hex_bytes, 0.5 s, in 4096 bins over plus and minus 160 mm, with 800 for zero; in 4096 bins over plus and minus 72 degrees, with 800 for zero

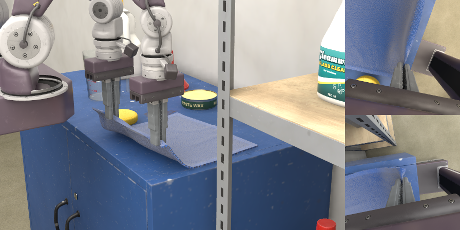R -39 465 1182, -1 100 0, -81 0 -58, 5. L -159 465 1357, 0 100 -1, -82 0 -58, 4. Camera 1425, -1 33 94, 100 2 0

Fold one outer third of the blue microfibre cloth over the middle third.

7E93BC80A80380A7DDF677EC43A80D8047FA7D2FF0
